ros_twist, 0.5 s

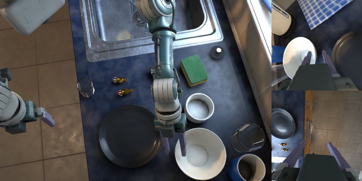R 394 -34 184, 0 0 -100, 0 -100 0, 80. L 506 334 50, 57 10 -82, -32 -89 -33, 38. Camera 602 200 903, -34 6 -94, 18 98 0

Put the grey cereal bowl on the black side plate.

right_twist: {linear: {x: 0.000, y: 0.000, z: 0.000}, angular: {x: 0.00, y: 0.00, z: 0.00}}
right_gripper: {position: 0.080}
left_twist: {linear: {x: 0.000, y: 0.000, z: 0.000}, angular: {x: 0.00, y: 0.00, z: 0.00}}
left_gripper: {position: 0.000}
